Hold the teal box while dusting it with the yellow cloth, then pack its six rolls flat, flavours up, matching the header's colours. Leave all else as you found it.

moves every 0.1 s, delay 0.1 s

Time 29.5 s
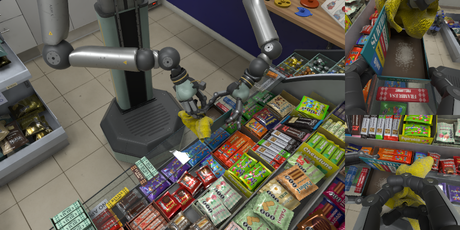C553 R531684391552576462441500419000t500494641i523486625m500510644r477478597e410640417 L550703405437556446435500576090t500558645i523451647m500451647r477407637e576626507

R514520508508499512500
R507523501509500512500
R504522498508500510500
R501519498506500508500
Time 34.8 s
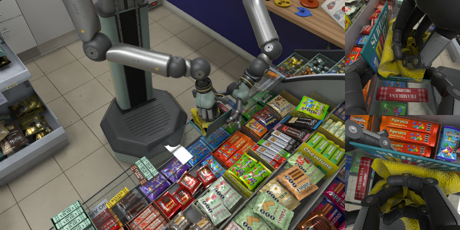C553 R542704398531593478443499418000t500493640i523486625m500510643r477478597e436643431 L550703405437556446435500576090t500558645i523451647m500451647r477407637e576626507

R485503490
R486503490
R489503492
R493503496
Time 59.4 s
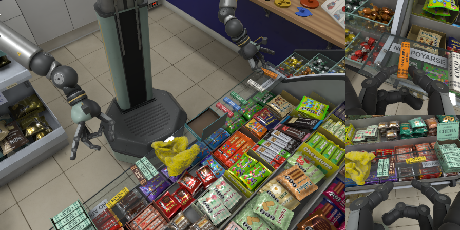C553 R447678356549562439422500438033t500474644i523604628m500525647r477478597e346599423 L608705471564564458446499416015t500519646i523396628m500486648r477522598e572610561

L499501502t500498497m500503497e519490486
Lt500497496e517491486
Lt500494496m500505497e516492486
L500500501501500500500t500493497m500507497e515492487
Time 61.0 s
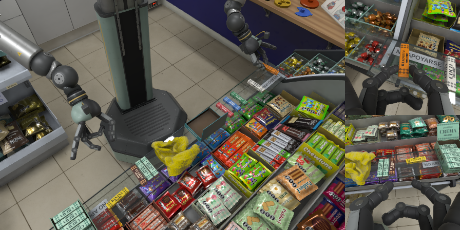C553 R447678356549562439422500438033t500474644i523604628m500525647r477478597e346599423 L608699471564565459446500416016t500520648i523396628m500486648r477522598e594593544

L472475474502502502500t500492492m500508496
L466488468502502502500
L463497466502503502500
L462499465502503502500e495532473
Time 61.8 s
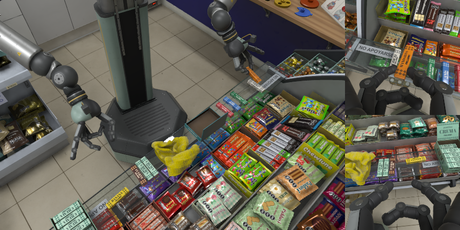C553 R447678356549562439422500438033t500474644i523604628m500525647r477478597e346599423 L580685446556572458439501420016t500516641i523396628m500483647r477522598e590608530

L465500468502503503500e488520446
L472500476502502502500e501502442
L480499482502502501500e505490448
L484499484501501501500e501492462
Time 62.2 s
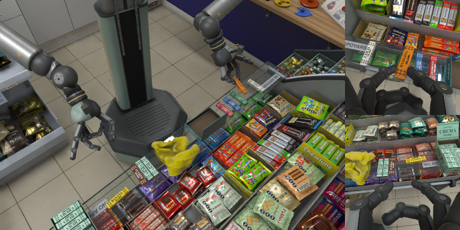C553 R447678356549562439422500438033t500474645i523604628m500525647r477478597e346599423 L565685433551575458436501423016t500516641i523396628m500483647r477522598e587616507

L481500484501501502500e494499472
L471499477502502502500e489508473
L464499469503503503500e481514478
L462499466503503503500e477519485
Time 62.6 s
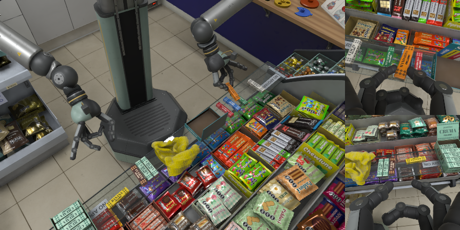C553 R447678356549562439422500438033t500474645i523604628m500525647r477478597e346599423 L556685424549577458434501425016t500516641i523396628m500483647r477522598e585615492

L462499467502503503500e474522490
L463498467502504503500e469524490
L463499468502504503500e465524488
L464501468502503503500
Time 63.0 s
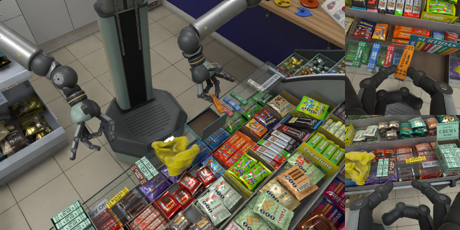C553 R447678356549562439422500438033t500474645i523604628m500525647r477478597e346599423 L539685408544580460430502428016t500516641i523396628m500483647r477522598e573623485

L467503470501502502500
L473507475500502501500
L479510480500501501500
L485511485
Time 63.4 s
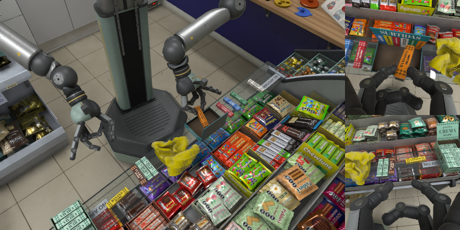C553 R447679356549562439422500438033t500474644i523604628m500525647r477478597e346599423 L524687395540583460428502431016t500516641i523396628m500483647r477522598e557632479

L489509490
L495504496
L499500499
hold
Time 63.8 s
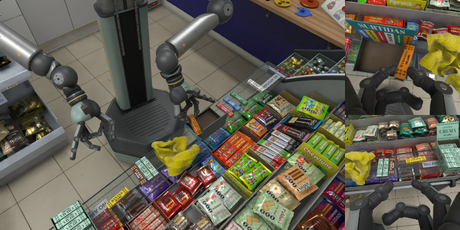C553 R447678356549562439422500438033t500474645i523604628m500525647r477478597e346599423 L519691390540583461428502431016t500516641i523396628m500483647r477522598e548636479

L500499502
hold
L499500501500499497500
L499501500500497494500
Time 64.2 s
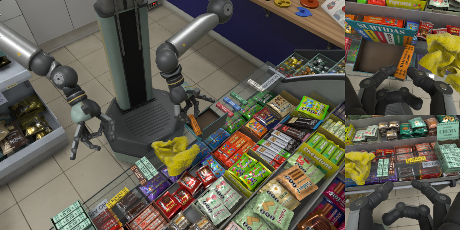C553 R447678356549562439422500438033t500474645i523604628m500525647r477478597e346599423 L519691390540583461428502431016t500516641i523396628m500483647r477522598e548636479

L499502499501495491500
L499503499501494489500
L499502499501494489500
L499502500501494491500
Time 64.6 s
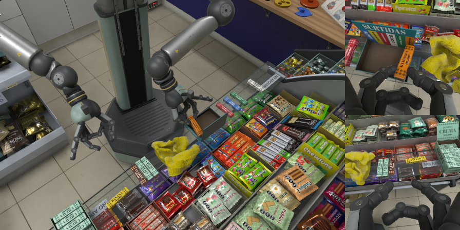C553 R447679356549562439422500438033t500474645i523604628m500525647r477478597e346599424 L519693389555576465434513426016t500516641i523396628m500483647r477522598e546629466

L500505501501496494500
L501507501
L500509502
L500508500
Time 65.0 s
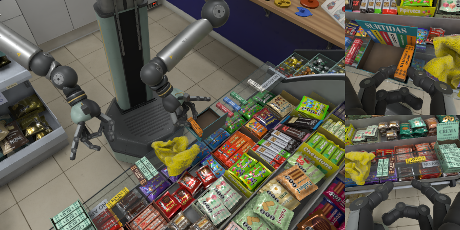C553 R447678356549562439422500438033t500474645i523604628m500525647r477478597e346599423 L519695389562572469439518423016t500516641i523396628m500483647r477522598e540628461

L499506499
L500504498
hold
L500500501
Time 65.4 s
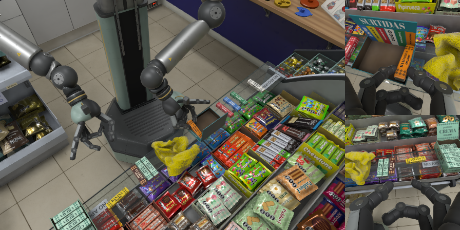C553 R447679356549562439422500438033t500474644i523604628m500525647r477478597e346599424 L519698388562572469439518423016t500516641i523396628m500483647r477522598e537630463

hold
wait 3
L500498501
hold
hold
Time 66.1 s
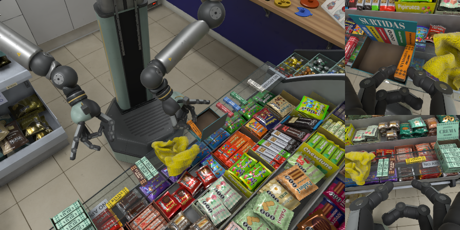C553 R447678356549562439422500438033t500474645i523604628m500525647r477478597e346599424 L519698388562572469439518423016t500516641i523396628m500483647r477522598e537630463

Lt500504504m500501500
Lt500512506m500494500
Lt500512506m500491500
Lt500512505
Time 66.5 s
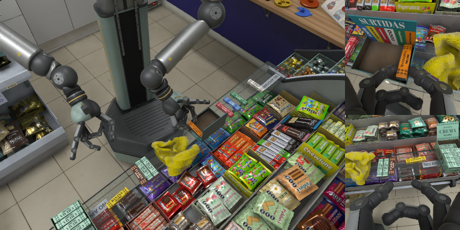C553 R447678356549562439422500438033t500474644i523604628m500525647r477478597e346599424 L519698388562572469439518423024t500522645i523396628m500481647r477522598e537630463

Lt500502501m500498500
Lt500497498m500502499
Lt500494497
hold
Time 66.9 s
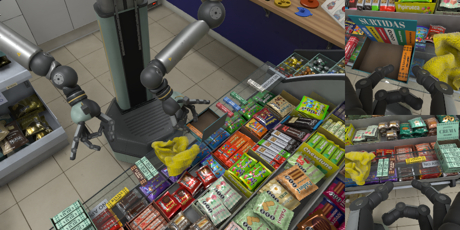C553 R447678356549562439422500438033t500474644i523604628m500525647r477478597e346599424 L519698388562572469439518423032t500526646i523396628m500477647r477522598e537630463

hold
Lm500501500
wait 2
L500491502
L500483504499502501500
L506481510497505502500
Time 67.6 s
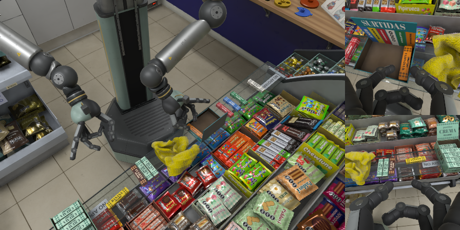C553 R447678356549562439422500438033t500474645i523604628m500525647r477478597e346599424 L519697388562572468439518423027t500523645i523396628m500479647r477522598e538629462

L513485518495509504500
L520491524493512506500
L524496529492514507500e552502545
L528499533491514507500e551507568
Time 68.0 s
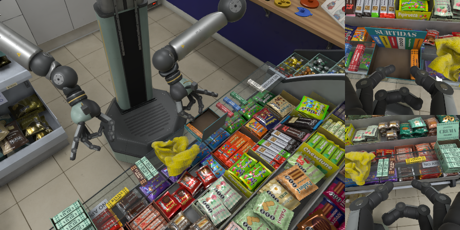C553 R447679356549562439422500438033t500474644i523604628m500525647r477478597e346599424 L525690396550573453427507432027t500523645i523396628m500479647r477522598e555625466

L531499535491514506500e546505586
L535498539492512505500e543494586
L535498541494508504500e538481572
L535499542497505502500e532475557
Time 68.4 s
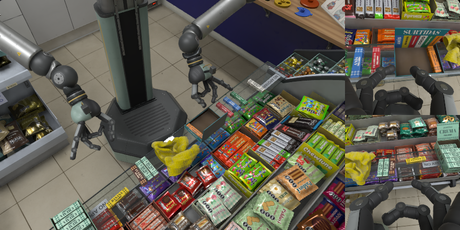C553 R447678356549562439422500438033t500474645i523604628m500525647r477478597e346599423 L539690411533570437415493447027t500523645i523396628m500479647r477522598e576625498

L534499542e526473546
L534502543500499499500e519475538
L533504540499496498500e511481530
L528509532499492495500
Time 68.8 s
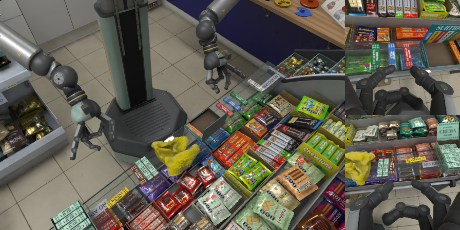C553 R447678356549562439422500438033t500474644i523604628m500525647r477478597e346599423 L552691427532570436414492449027t500523645i523396628m500479647r477522598e588614520

L522514525499489492500
L514513516499490492500
L509510510499492494500
L504504505
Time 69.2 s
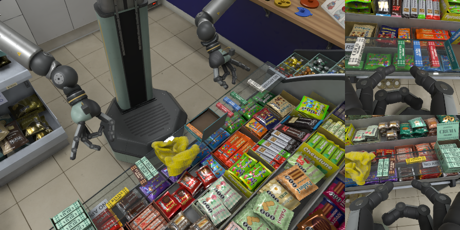C553 R447678356549562439422500438033t500474645i523604628m500525647r477478597e346599423 L562696438545565439421498439027t500523645i523396628m500479647r477522598e585617524

L501501502500498499500
hold
hold
hold
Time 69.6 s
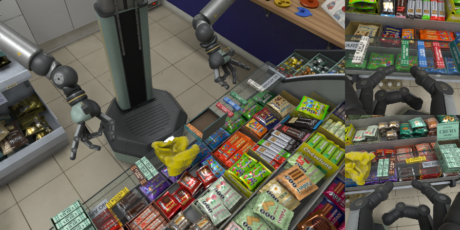C553 R447678356549562439422500438033t500474645i523604628m500525647r477478597e346599423 L564697439549564441424499435027t500523645i523396628m500479647r477522598e583619523

hold
hold
L500500501
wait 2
L503502495
L506505490
L508506487500499500500e503498491
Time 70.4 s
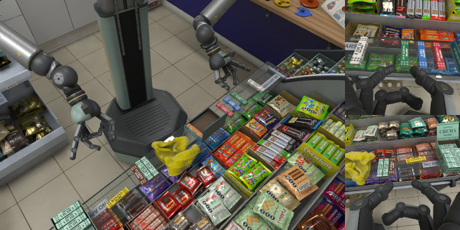C553 R447678356549562439422500438033t500474644i523604628m500525647r477478597e346599423 L565698437550564441424500435027t500523645i523396628m500479647r477522598e583620523

L509508487e503499490
L507509491
L504509496
L501508499
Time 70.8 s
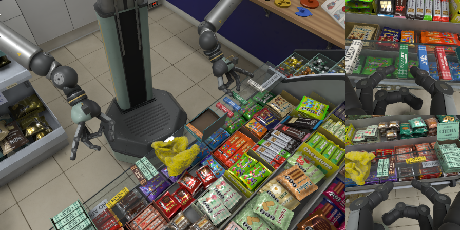C553 R447678356549562439422500438033t500474645i523604628m500525647r477478597e346599423 L568702432550564442424500434027t500523645i523396628m500479647r477522598e583620520

L500508500
hold
L500501500
hold
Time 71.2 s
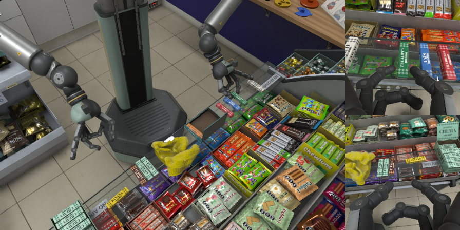C553 R447678356549562439422500438033t500474644i523604628m500525647r477478597e346599423 L568704432550564442424500435027t500523645i523396628m500479647r477522598e582620519

Lt500500501
hold
L501498501
Lt500500501
L500498500
Lt500500499
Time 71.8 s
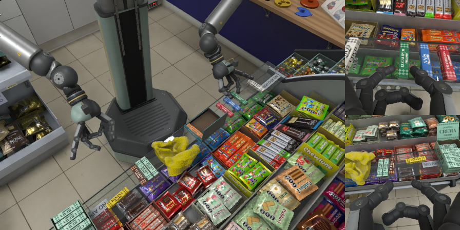C553 R447678356549562439422500438033t500474645i523604628m500525647r477478597e346599423 L568704432550564442424500435027t500523646i523396628m500479647r477522598e583620519

Lt500500499
hold
Lt500495500m500508500
hold
hold
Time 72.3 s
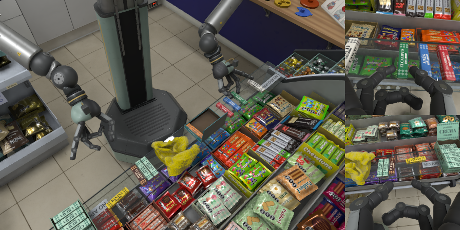C553 R447678356549562439422500438033t500474645i523604628m500525647r477478597e346599423 L568704432550564442424500435022t500521645i523396628m500482647r477522598e583620519

Lm500504500
Lt500496499m500507499
Lt500495498m500509498
Lt500493498m500511497
Lt500492498m500513496
Lt500491497m500514495
Lm500515494
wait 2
L499491502
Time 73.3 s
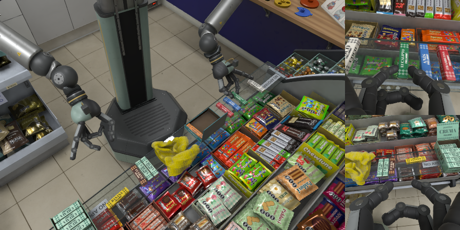C553 R447678356549562439422500438033t500474645i523604628m500525647r477478597e346599423 L568704432550564442424500435016t500519645i523396628m500486648r477522598e583620519

L496481503
L491472501e502498497
L484469497499500499500e493507495
L473479487498500497500e472527494
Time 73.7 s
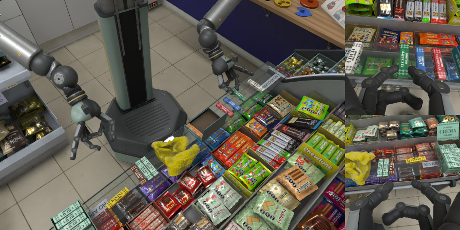C553 R447678356549562439422500438033t500474645i523604628m500525647r477478597e346599423 L566697432550564442424500435016t500519645i523396628m500486647r477522598e584619520

L462490477497500496500e453542492
L459496471497499497500e444543491
L460499470e443537491
L467500473500500500500e450527492
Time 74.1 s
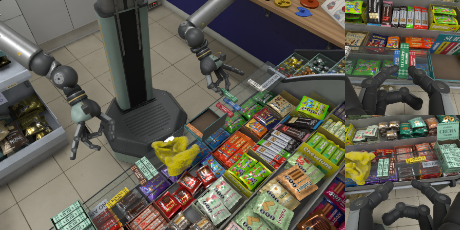C553 R447678356549562439422500438033t500474644i523604628m500525647r477478597e346599423 L551690423552560440424500435016t500519645i523396628m500486647r477522598e567634517

L472499475502500502500e455521493
L476499476504500504500e459516492
L478499477506500505500e459513489
L479498476507500507500e458510485
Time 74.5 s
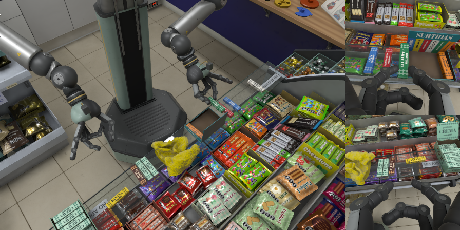C553 R447678356549562439422500438033t500474644i523604628m500525647r477478597e346599423 L538690411550564442425500434016t500519645i523396628m500486647r477522598e546643513

L480498476508500508500e457507481
L479498475508500508500e454505477
L481498476508500507500e455501473
L485499481507500506500e463498475
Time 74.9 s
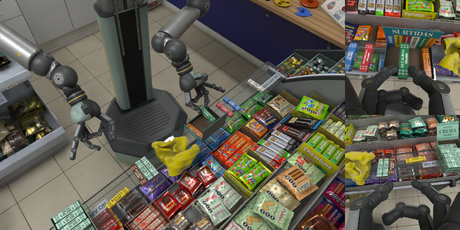C553 R447679356549562439422500438033t500474645i523604628m500525647r477478597e346599423 L529690400543576451425499434016t500519645i523396628m500486647r477522598e527647505

L488498486505500505500e476497478
L494499494503500503500
hold
L501499501
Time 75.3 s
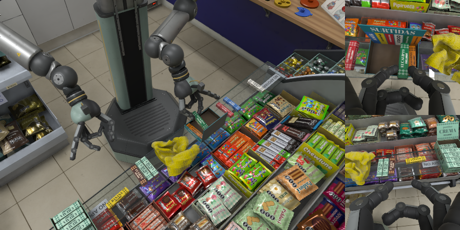C553 R447679356549562439422500438033t500474644i523604628m500525647r477478597e346599423 L523690394537582457424499434016t500519645i523396628m500486647r477522598e516646496

hold
hold
hold
L501503499499500499500
